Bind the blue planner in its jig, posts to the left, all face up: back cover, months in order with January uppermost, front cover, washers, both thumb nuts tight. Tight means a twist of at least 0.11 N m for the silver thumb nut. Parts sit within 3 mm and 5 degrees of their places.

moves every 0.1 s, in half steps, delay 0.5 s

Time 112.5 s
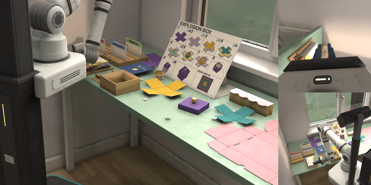C524 R419659735452529583467406513020e461550706

R558478535499474467500
R559478537499474467500
R562480537500476469500
R565482537500476469500
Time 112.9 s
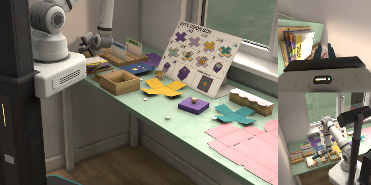C524 R430653742446541573445417505020e460535696

R566484539500474469500
R567484540499474467500
R571488542499476467500
R575490544500476469500
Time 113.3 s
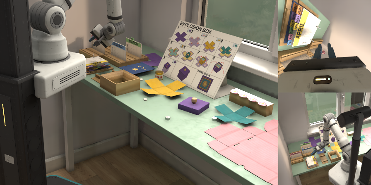C524 R443648749444554563427431494020e458528691

R577492545500474469500
R579494549502474467500
R581496550500474466500
R583498550499476467500
